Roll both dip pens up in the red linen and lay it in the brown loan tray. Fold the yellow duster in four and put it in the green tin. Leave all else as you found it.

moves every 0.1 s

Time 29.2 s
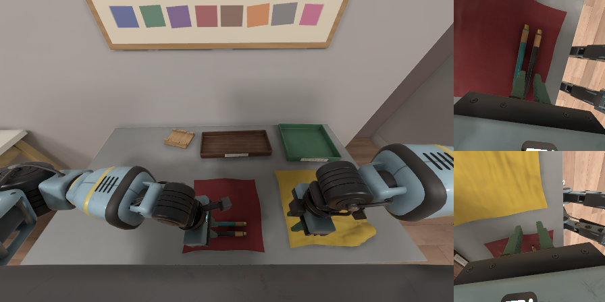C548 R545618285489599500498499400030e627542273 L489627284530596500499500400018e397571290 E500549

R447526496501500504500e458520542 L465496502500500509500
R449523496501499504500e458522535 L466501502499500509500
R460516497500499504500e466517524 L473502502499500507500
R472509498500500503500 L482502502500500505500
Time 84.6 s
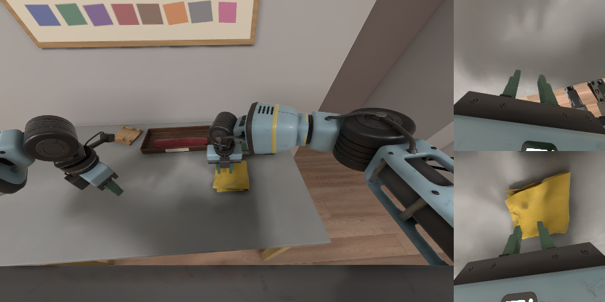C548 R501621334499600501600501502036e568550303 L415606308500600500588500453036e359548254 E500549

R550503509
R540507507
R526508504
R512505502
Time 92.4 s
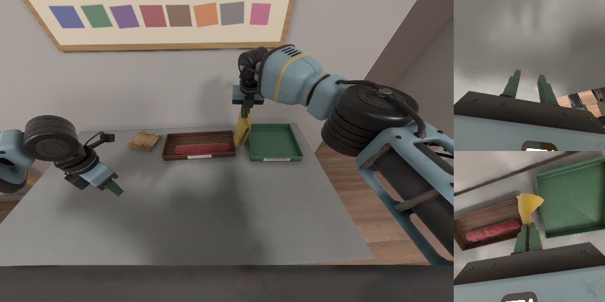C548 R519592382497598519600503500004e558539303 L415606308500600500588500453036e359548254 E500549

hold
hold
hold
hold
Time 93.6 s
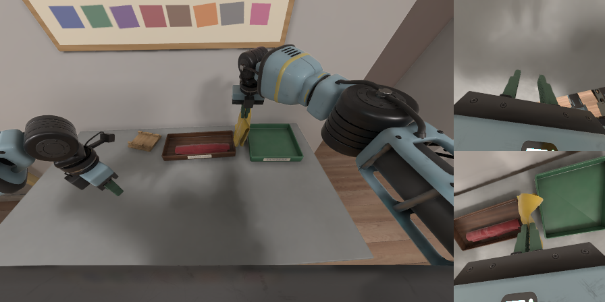C548 R519592382497598519600504500004e558539303 L415606308500600500588500453036e359548254 E500549

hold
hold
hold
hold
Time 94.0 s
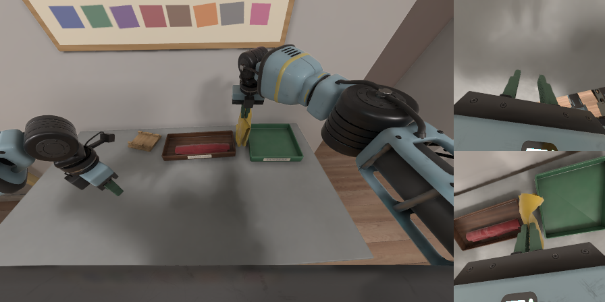C548 R519592382497598519600504500004e558539303 L415606308500600500588500453036e359548254 E500549

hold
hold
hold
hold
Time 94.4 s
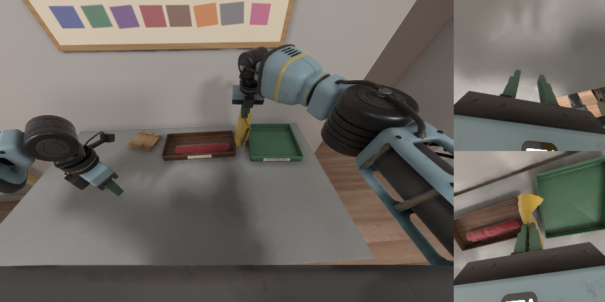C548 R519592382497598519600504500004e558539303 L415606308500600500588500453036e359548254 E500549

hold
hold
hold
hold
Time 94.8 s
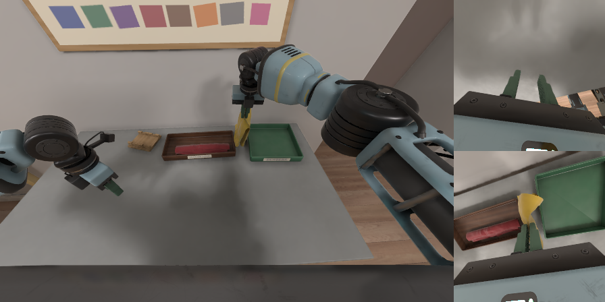C548 R519592382497598519600504500004e558539303 L415606308500600500588500453036e359548254 E500549

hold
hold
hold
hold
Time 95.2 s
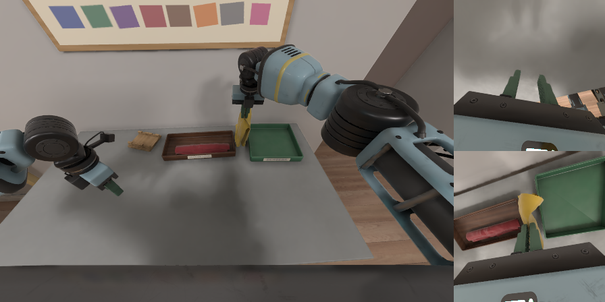C548 R519592382497598519600504500004e558539303 L415606308500600500588500453036e359548254 E500549

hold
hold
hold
R501507500500500499500
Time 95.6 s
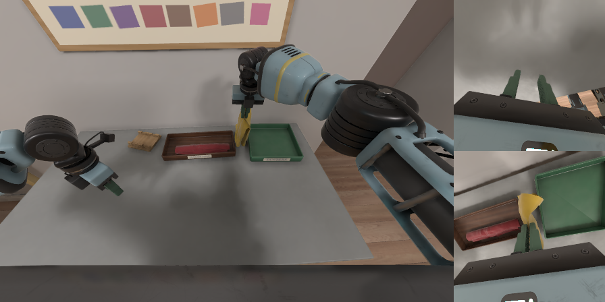C548 R519592382497598519600503500004e558539303 L415606308500600500588500453036e359548254 E500549

R503514500500500498500
R509522501501500498500
R515524501
R522523500500500499500
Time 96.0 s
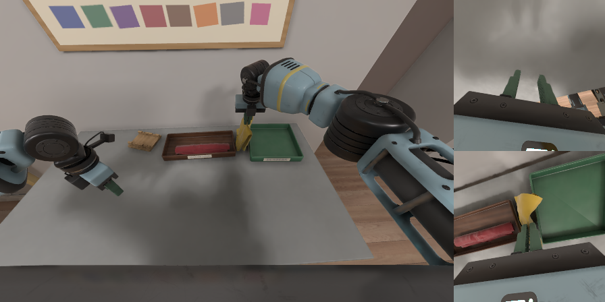C548 R524602382499598520600501500004e561543303 L415606308500600500588500453036e359548254 E500549

R527519500
R529516501
R530516500
R530516500
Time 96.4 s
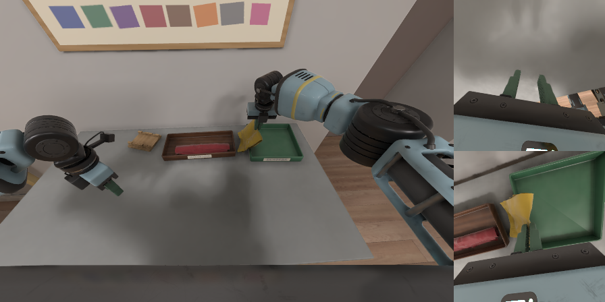C548 R537609382500598520600500500004e571546303 L415606308500600500588500453036e359548254 E500549

R529516500
R529517500
R528517501
R529517501
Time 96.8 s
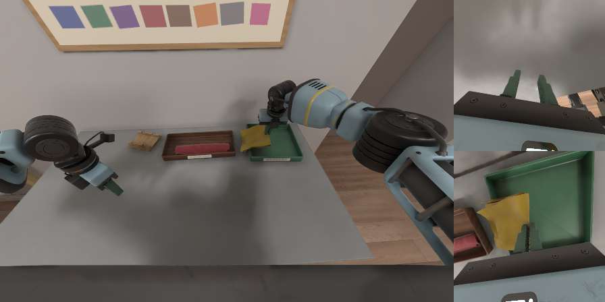C548 R549617382500598520600500500004e579550301 L415606308500600500588500453036e359548254 E500549

R529518500
R528518500
R528519500
R528518501
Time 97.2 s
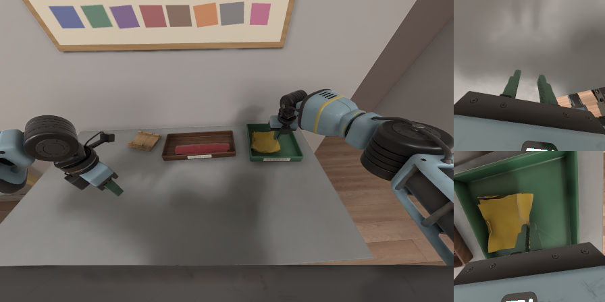C548 R562625382500598520600500500004e585554299 L415606308500600500588500453036e359548254 E500549

R526516501
R521511500
R515506500
R507503500
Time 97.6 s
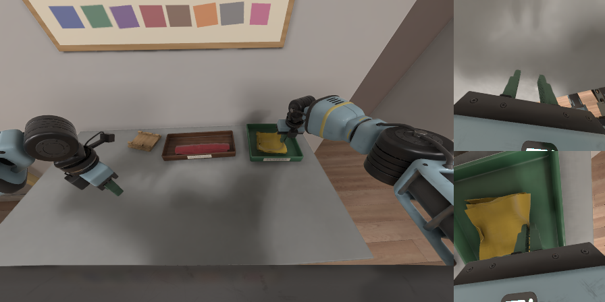C548 R570629382500598520600500500004e588557298 L415606308500600500588500453036e359548254 E500549

R502501500
hold
hold
R500500500500500500532
R501499500
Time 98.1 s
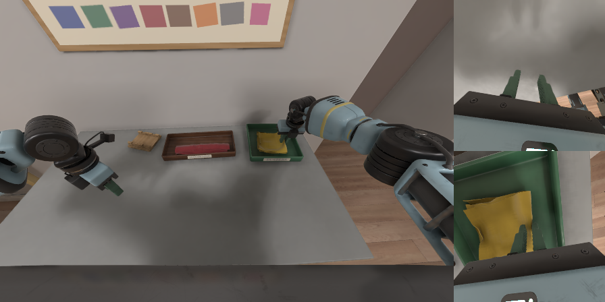C548 R570629382500598520600500500020e588557298 L415606308500600500588500453036e359548254 E500549

R502497500
R504493500
R505484500
R505475499
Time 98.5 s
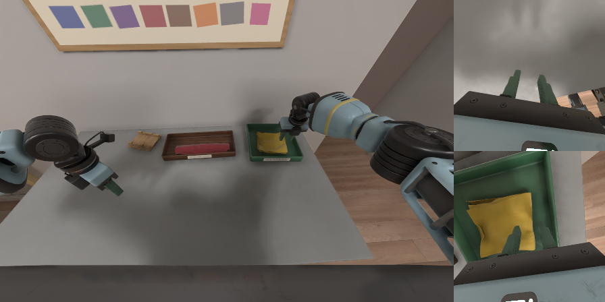C548 R571625382500598520600500500036e590555297 L415606308500600500588500453036e359548254 E500549

R504469492
R504469482
R503473470
R502479461499500500540
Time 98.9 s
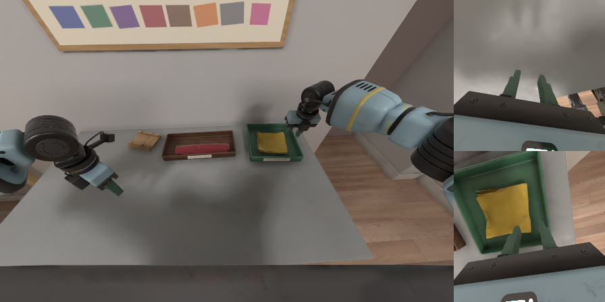C548 R573611372500598520600500500036e602547293 L415606308500600500588500453036e359548254 E500549

R503481454499500501540
R503480450499500501538
R502482455e532487474
R501488466e522490480
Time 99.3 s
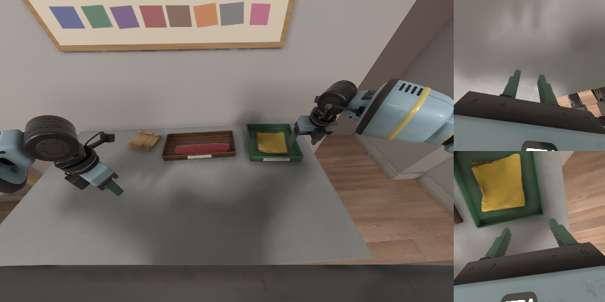C548 R574604353499598520600501500080e619542281 L415606308500600500588500453036e359548255 E500549

R500494480
R500498492
R500499499500500500500
hold
